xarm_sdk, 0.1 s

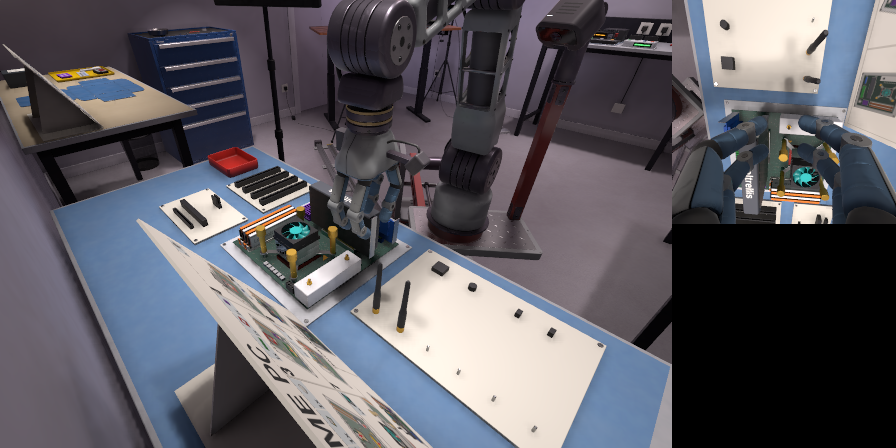R 723 -266 139, -4 2 -100, 82 -58 -4, 34, tips 18 -26 146, 18 24 146, -18 23 147, -18 -27 147. Base. Camera 1157 -263 439, -81 -9 -59, -11 99 -1
arm.set_servo_cartesian([723.2, -265.6, 138.5, -177.6, 0.6, 54.7])
arm.set_gripper_position(227)
arm.move_thumb(18.4, -25.7, 146.4)
arm.move_index(18.4, 24.0, 146.4)
arm.move_middle(-18.4, 23.5, 146.8)
arm.move_ring(-18.4, -26.7, 146.6)
base.move(0.0, 0.0, 0.0)

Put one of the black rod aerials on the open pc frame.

arm.set_servo_cartesian([763.0, -255.5, 136.2, -179.5, -0.4, 57.2])
arm.set_gripper_position(148)
arm.move_thumb(18.4, -18.8, 146.4)
arm.move_index(18.4, 19.7, 146.4)
arm.move_middle(-18.4, 18.6, 146.8)
arm.move_ring(-18.4, -18.5, 146.6)
base.move(0.1, 0.2, 0.0)
